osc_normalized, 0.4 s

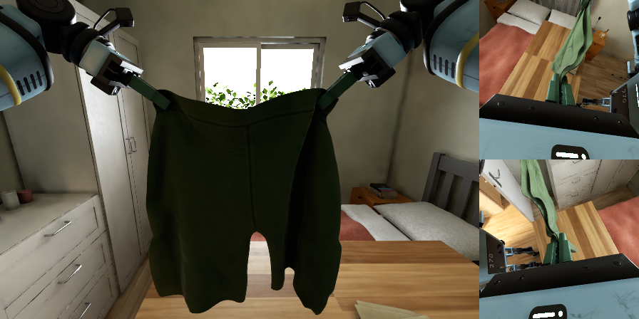R 575 -160 641, 13 69 -71, 99 -14 4, 3. L 576 145 640, 13 -79 -60, -99 -15 -2, 3. Base. Head 0 15. Camera 165 0 637, 97 0 -26, 0 -100 0

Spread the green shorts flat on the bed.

[0.034, -0.003, -0.025, 0.000, 0.027, -0.001, 1.00, 0.035, 0.001, -0.025, -0.002, 0.025, 0.000, 0.99, 0.000, 0.000, 0.000, 0.000, 0.000]
